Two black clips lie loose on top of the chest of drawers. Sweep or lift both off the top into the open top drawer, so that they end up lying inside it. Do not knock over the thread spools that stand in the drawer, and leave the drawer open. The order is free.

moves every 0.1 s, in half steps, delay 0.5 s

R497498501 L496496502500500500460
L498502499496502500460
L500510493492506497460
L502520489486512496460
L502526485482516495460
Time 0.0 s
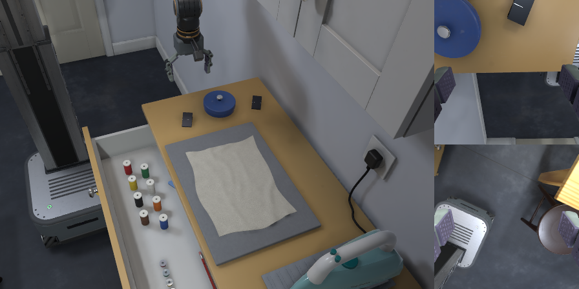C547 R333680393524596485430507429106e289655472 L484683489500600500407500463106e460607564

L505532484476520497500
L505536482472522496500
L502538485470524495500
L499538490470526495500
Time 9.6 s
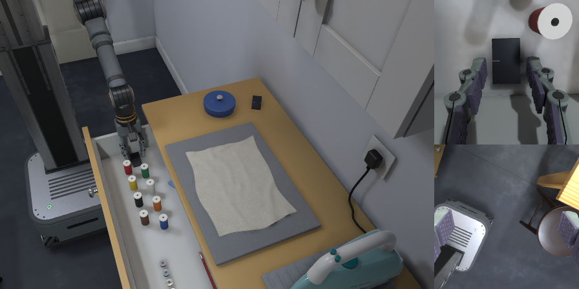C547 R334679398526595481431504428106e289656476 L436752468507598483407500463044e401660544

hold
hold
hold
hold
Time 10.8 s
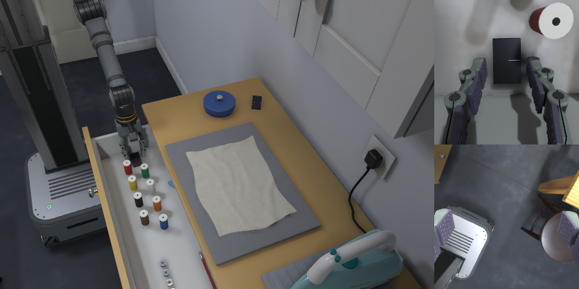C547 R335679404529593477431504427106e287658484 L436752468507598483407500463044e401659544

L488404485500506500500
L496394481502508501500
L509390482502512501500
L535392486503514502500
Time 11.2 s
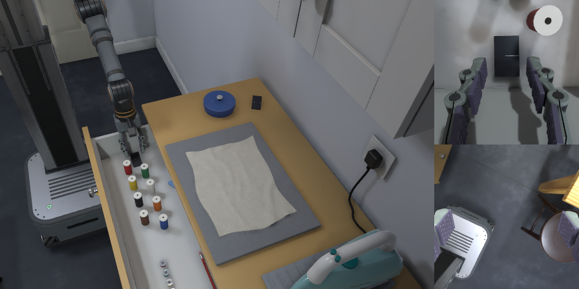C547 R335679404529593477431504427106e287658484 L436746468507598482407500462044e401659547

L556400493504514500500
L580412501504516500500
L593424507504516500500
L604436516503518502500
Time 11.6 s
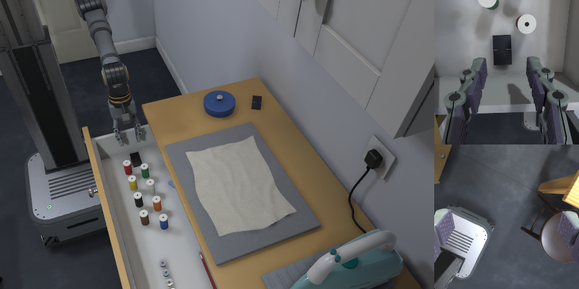C547 R335679404529593477431504427106e287658484 L435728466507598482406500466044e401659550

L608446521503518502500
L612456525503518499500
L611464530503516499500
L612470533503516499500
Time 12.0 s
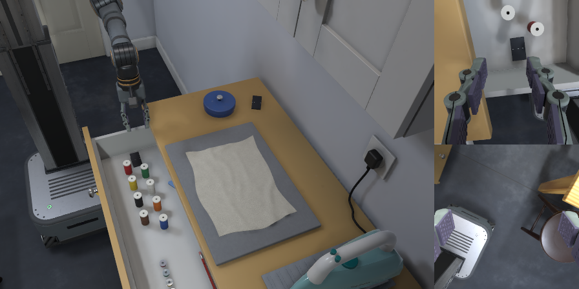C547 R335679404529593477431504427106e287658484 L446710465505599484403501475044e414656551

L612476535503516499500
L613480538503516499500
L613484543503514499500
L612488544503512499500
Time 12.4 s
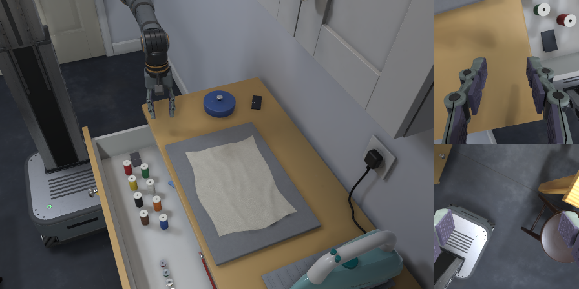C547 R335678404529593477431504427106e287658484 L466701468502599486401500486044e435645553

L609492548504512498500
L609494552
L606496553
L602498555
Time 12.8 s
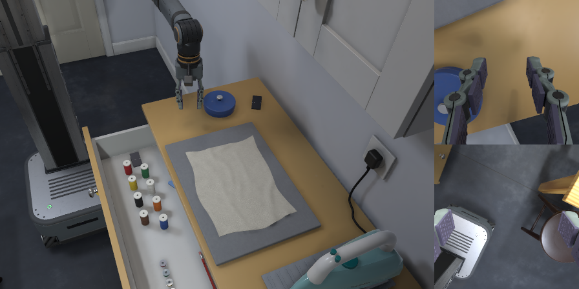C547 R335678404529593477431504427106e286658484 L487697475500599487400499497044e447634553

L595502555
L580502553
L564504545
L546502536
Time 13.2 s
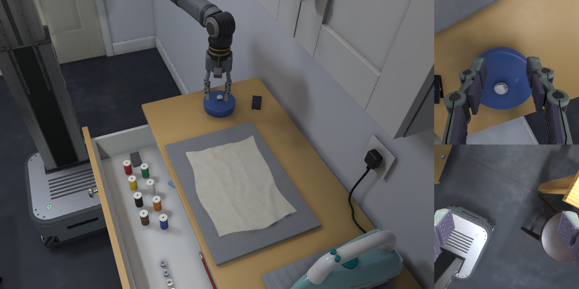C547 R335678404529593477431504427106e287658484 L508696483499599489400499503044e453629549

L531502526
L514500516
L503500507
L497498501501502498500
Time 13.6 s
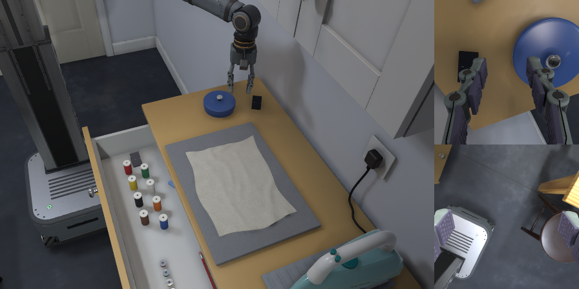C547 R335678404529593477431504427106e286658484 L524696492499599489400499503044e456625540

hold
hold
hold
R497502501
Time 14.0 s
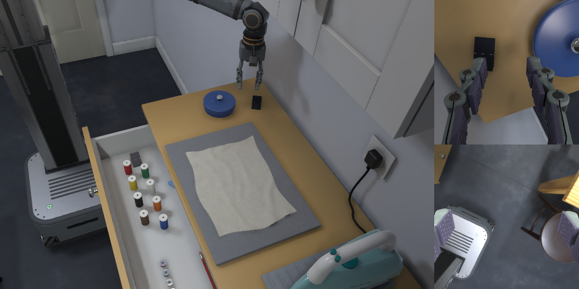C547 R335679404529593477431504427106e286658484 L532697498499599489400499503044e459620533

R497506501e502506497 Le501506503
R497510501e502512497
R497514501e502518497 Le501518513
R497518501e504522498 L496494502e501520513
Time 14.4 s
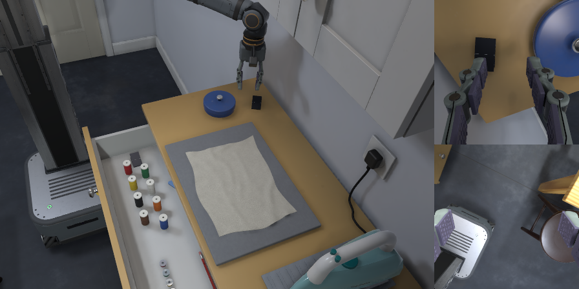C547 R335678404529593477431504427106e286658484 L532697497499599489400500504044e459620532

R497524501e503526499 Le502522515
R496528502e503530499 Le504526517
R496532502e503534499 Le504528517
R496536502e503538499 Le504530517
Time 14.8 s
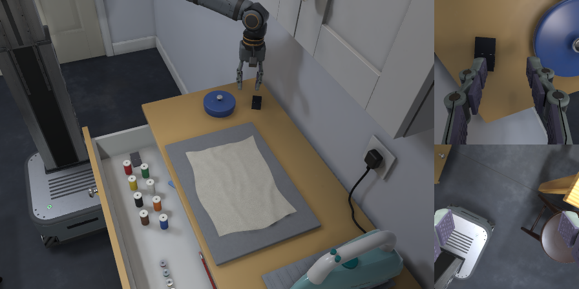C547 R335680404529593477431504427106e286659484 L532697498500599489400500504044e459621533

R497540501e504542498 Le507532516
R497542501e504546498 Le507532516
R497544501e504548498 Le507534516
R497546501e503548499 Le508532514
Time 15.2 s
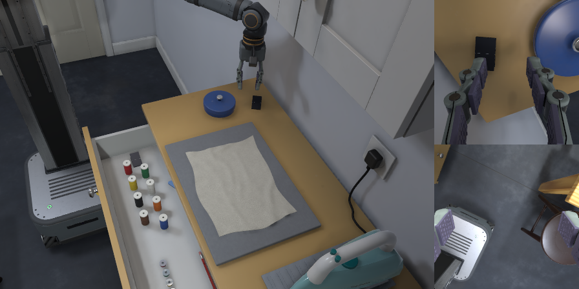C547 R335685404529593477431504427106e286664484 L532697498500599489400500504044e459626537

R497550501e503548499 Le507532511
R497550501e502548501 Le506532509
R499552502e503548502 Le506532509
R499550502e503548502 Le507532507
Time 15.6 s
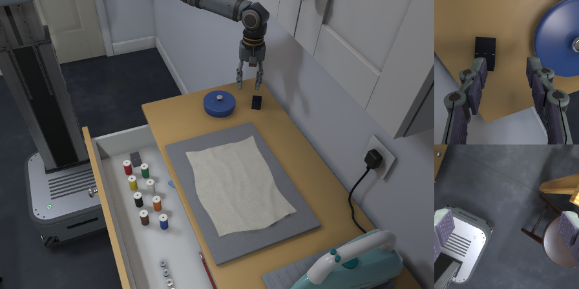C547 R335693404529593477431504427106e286672484 L532697498500599489400500504044e460631541

R497550501e502548501 Le506532506
R497550501e502548501 Le507532504
R497548501e502548501 Le505532503
R497546501e503548499 Le506532502
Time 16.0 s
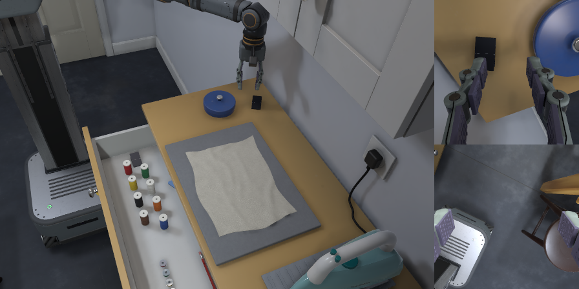C547 R335701404529593477431504427106e286680484 L532697498500599489400500504044e461637544

R497544501e501548498 Le506534499
R497540501e502548497 Le506534499
R497538501e503548495 Le505534496
R497534501e503544495 Le505532496
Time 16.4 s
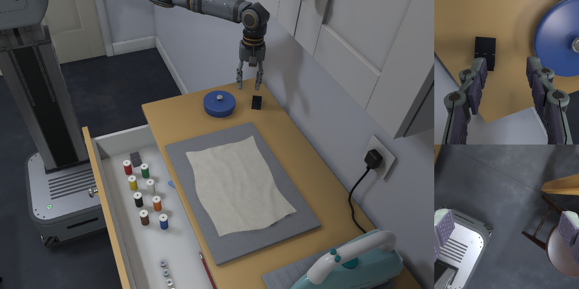C547 R335712404529593477431504427106e286689485 L532697498500599489400500504044e462643546

R497530501e502536497 L496498502e503528495
R499524502e503528499 Le503522495
R498522503e503522499 Le502518494
R498518503e503518499
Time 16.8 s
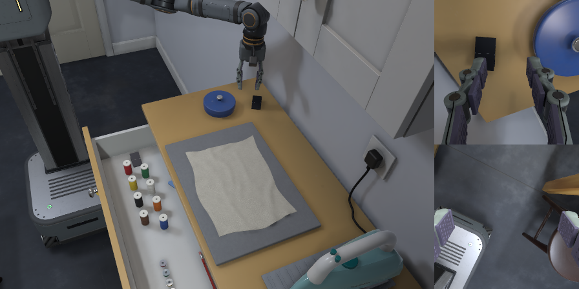C547 R335721404529593477431504427106e286698485 L532697498500599489400500504044e463648547

R497512501e501514498 L494500501
R497506501
hold
hold
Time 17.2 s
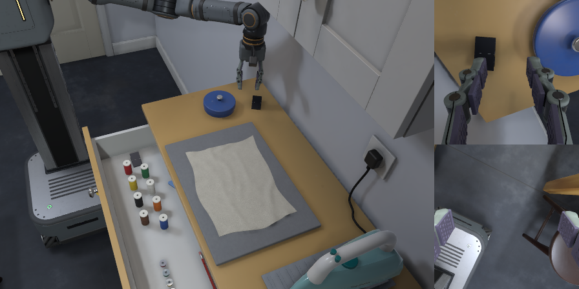C547 R335726404529593477431504427106e286706484 L532697498500599489400500504044e464653547

hold
L508508505500500500508
L520518510
L531530510
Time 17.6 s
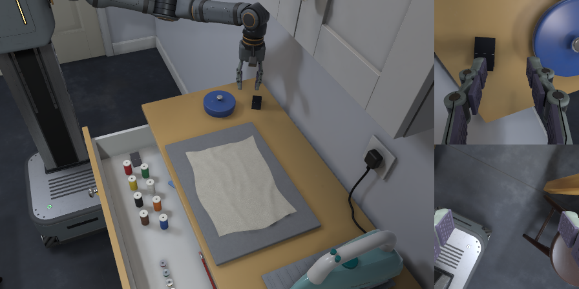C547 R335728404529593477431504427106e286708484 L532697498500599489400500504044e464655547

L537540512501498498500
L533544511
L525544509
R497500501 L513538506
L505534503
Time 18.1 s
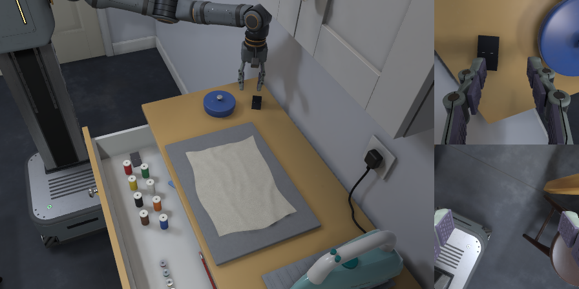C547 R335728404529593477431504427106e286708484 L534699499499599489400500504049e464656544

L501532503
L499530502
L497524501
L496516502
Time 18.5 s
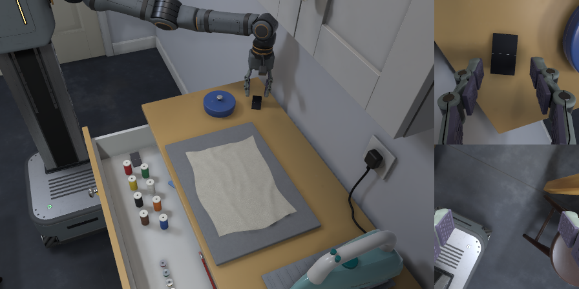C547 R335728404529593477431504427106e286708484 L541708500499599489400499503052e464656535

hold
hold
hold
hold
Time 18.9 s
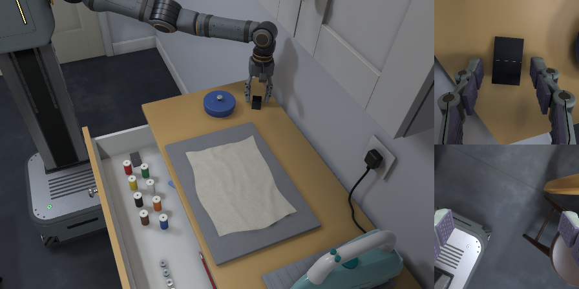C547 R335729404529593477431504427106e286708484 L541714500499599490400500503052e464656532

hold
L494496501
L493496500
hold
hold
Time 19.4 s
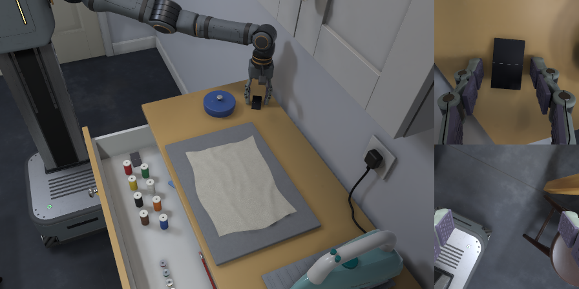C547 R335729404529593477431504427106e286708484 L541716500500599490400500503052e464657532

hold
L496496502500502500460
L494496501500502500460
L494498501500500500460
hold
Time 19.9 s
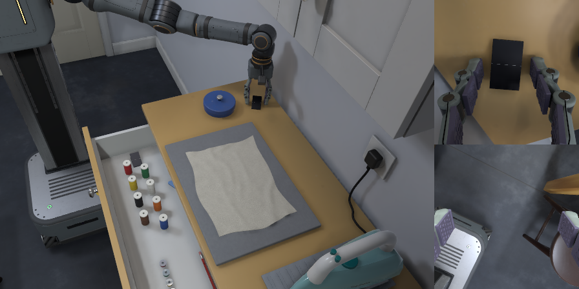C547 R335729404529593477431504427106e286708484 L541716500500599490400500503052e464658533

L497496501500500500460
L497496501500500500466
hold
hold
hold
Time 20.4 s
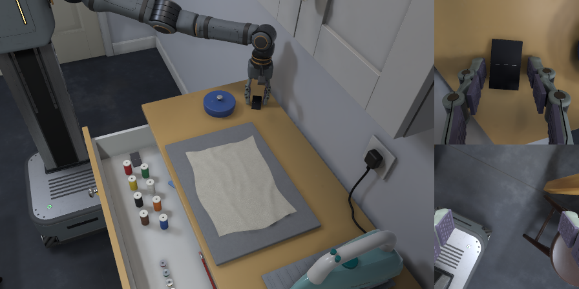C547 R335729404529593477431504427106e286708484 L541716500500599490400500503040e464658533

hold
L494490501
L494484501
L494474498
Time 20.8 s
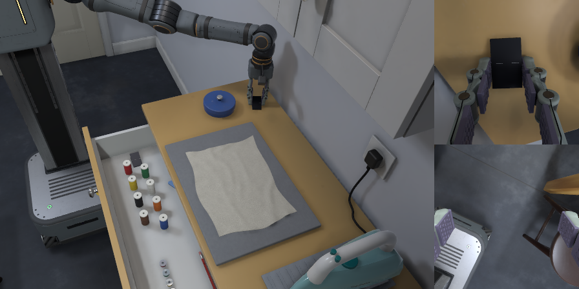C547 R335729404529593477431504427106e286708484 L541716500499599490400500503031e464657532

L492468495498500499500
L482462479
L472460461497502501500
L459460441496502502500
L448462425494504501500
L438464414494504501500
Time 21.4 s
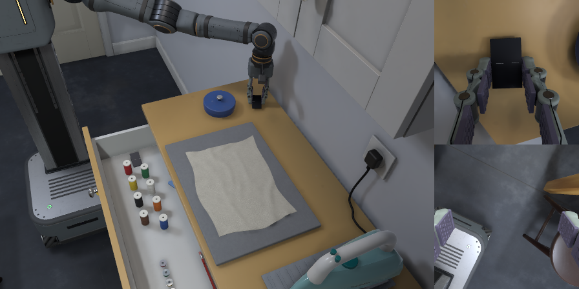C547 R335729404529593477431504427106e286708484 L541714500500599490400500503031e464657533

L433466408492504502500
L429470403492504502500
L425476401492504502500
L423480402492504502500
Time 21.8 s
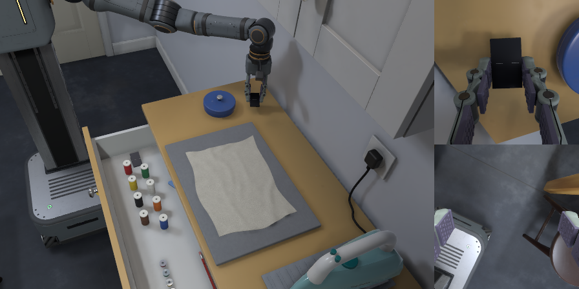C547 R335729404529593477431504427106e286708484 L537707493500599489400500504031e464659534

L423484402492504502500
L420488402492504502500
L417492403492504502500
L416496404492504502500
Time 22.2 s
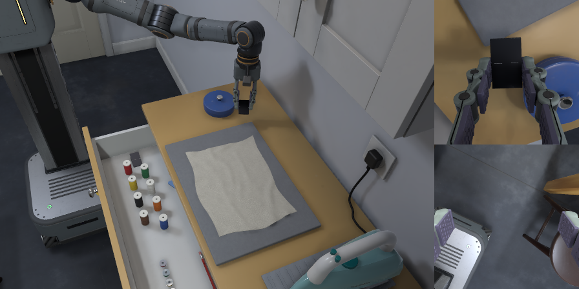C547 R335729404529593477431504427106e287708484 L526701477499599485400500506031e462663532

L418500406492506502500
L417506407492506502500
L417510407490504501500
L413516410490504501500
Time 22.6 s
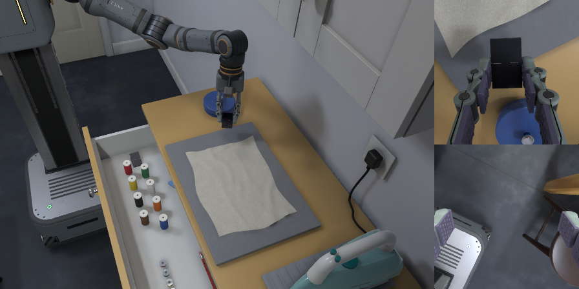C547 R335729404529593477431504427106e287708484 L512699458498598481400500509031e458668524

L413520412492504502500
L413524412492506502500
L414530415492506502500
L415536418491504499500
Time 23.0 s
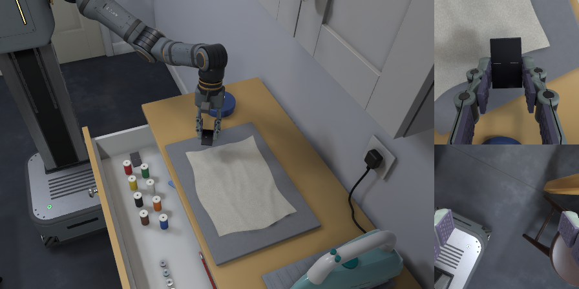C547 R335729404529593477431504427106e287708484 L497699440496597476401499512031e452673513

L415544421491504499500
L418552424493504500500
L420560428492504502500
L426570434492504502500
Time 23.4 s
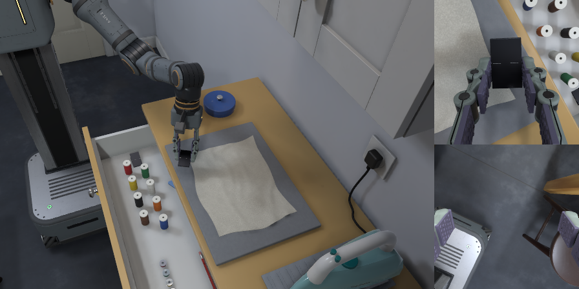C547 R335729404529593477431504427106e287708484 L481703423495596471401499515031e442678503

L430580442493504500500
L440588453493504500500
L452594463493502500500
L469594478
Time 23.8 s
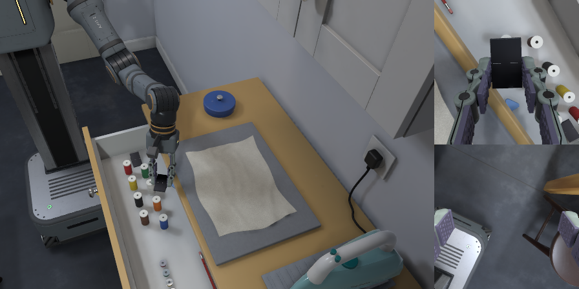C547 R335729404529593477431504427106e287708484 L466712407494594467402500518031e431681494

L483590489496500500500
L494578498
L501568503
L502554504
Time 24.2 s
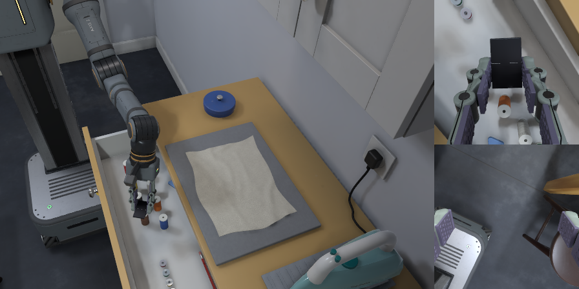C547 R335729404529593477431504427106e287708484 L453726396492593464402500520031e422682489

L502544504
L501530503
L500518504
L500508504
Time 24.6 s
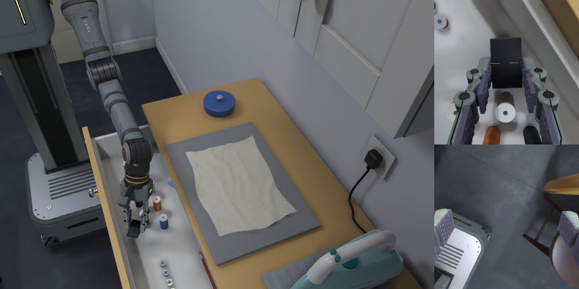C547 R335729404529593477431504427106e287708484 L448743392491592461402500521031e419682488

hold
hold
hold
hold
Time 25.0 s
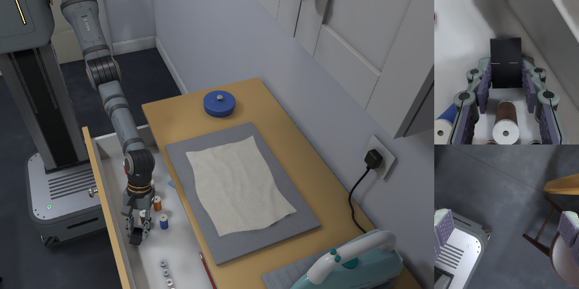C547 R335729404529593477431504427106e287708484 L448753392492592461402500521031e419680486

hold
L501496506
hold
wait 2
L499496502500502500513
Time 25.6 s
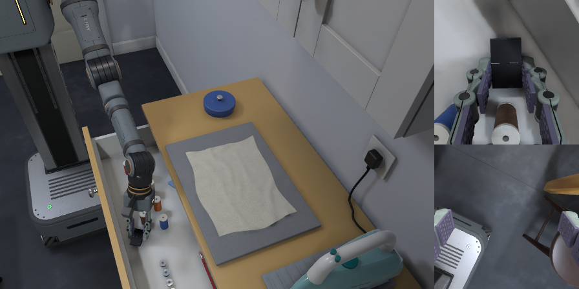C547 R335729404529593477431504427106e287708484 L448754392492592461402500521031e420679485

hold
hold
hold
hold
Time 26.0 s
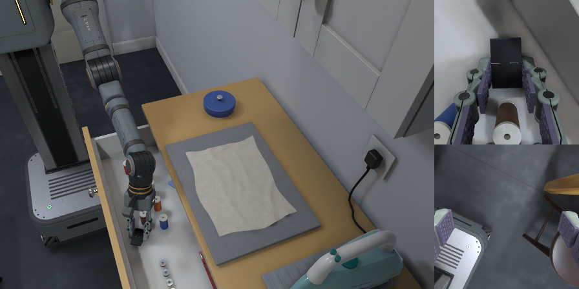C547 R335729404529593477431504427106e287708484 L449754392492592461402500521031e420679485

hold
hold
L497482505
L497466505
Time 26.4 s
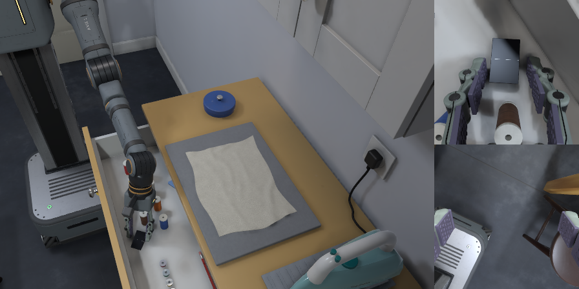C547 R335729404529593477431504427106e287708484 L449754392491592461402500522044e420678485

L500446504
L500434504
L506420506
L512410507
L514396509
L508388505
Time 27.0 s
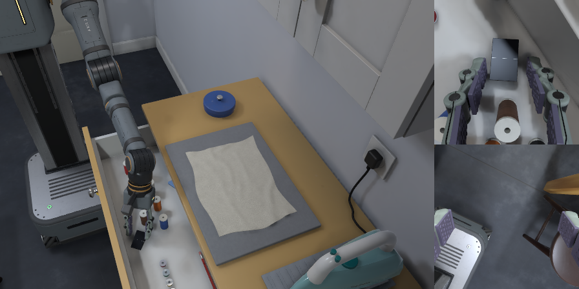C547 R335729404529593477431504427106e287708484 L449750392491592461402500522044e420681486

L499394502
L490406496
L486426496
L486444496
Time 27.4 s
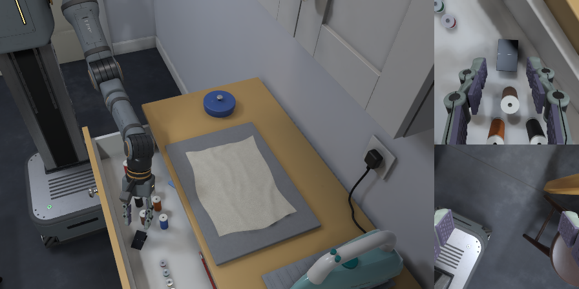C547 R335729404529593477431504427106e287708484 L450736393492592461402500521044e420683489

L491466499
L497484501
hold
hold
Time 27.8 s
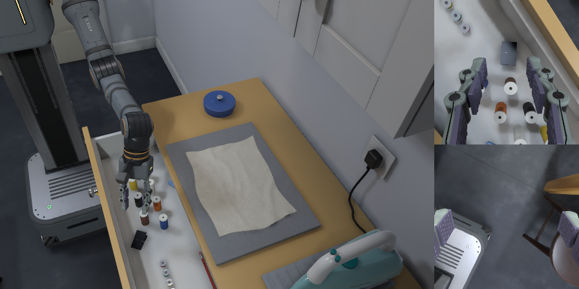C547 R335729404529593477431504427106e287708484 L450717393492592461402500521044e421682488

hold
hold
hold
hold
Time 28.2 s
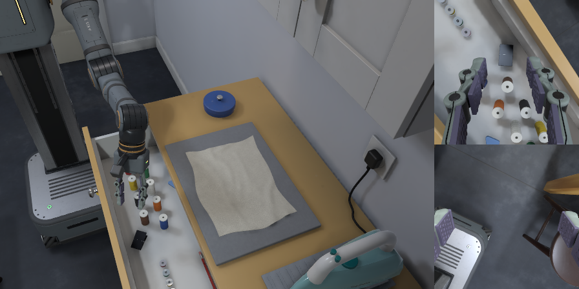C547 R335729404529593477431504427106e287708484 L449712392491592461402500522044e421680486

L499500502
hold
hold
hold
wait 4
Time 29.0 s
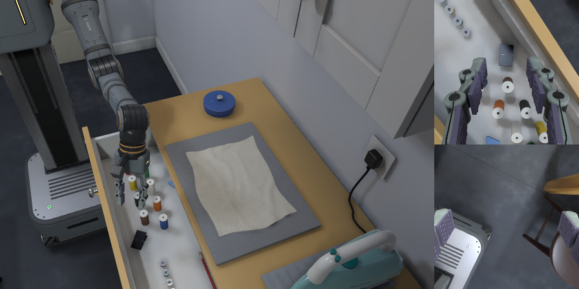C547 R335729404529593477431504427106e287708484 L449712392491592461402500522044e421680486

hold
hold
hold
hold
